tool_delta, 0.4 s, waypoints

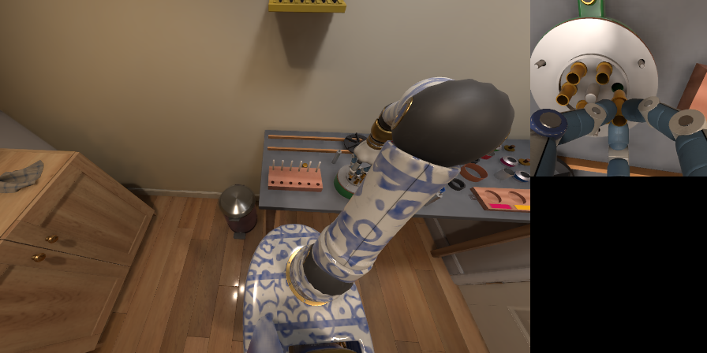R 351 556 403, 0 100 0, -93 0 36, 7, tips 0 -11 146, 10 6 146, -11 6 147. Base. Camera 672, 0 83 56, 100 0 0

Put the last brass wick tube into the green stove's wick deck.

R499498504501500500493t500507497i492497496m511493494 B500500500
